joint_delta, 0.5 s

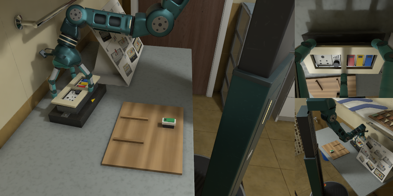R joints -41 24 75 29 -74 135, 401 347 85, -7 -3 -100, -8 -100 3, 127, tips 0 -78 152, 67 39 152, -53 30 154. Torso joints 796. Base. Camera -264 747 572, 51 -63 -59, -77 -64 2

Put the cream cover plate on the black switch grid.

R502501495506497494485t500501501i497498501m523487499
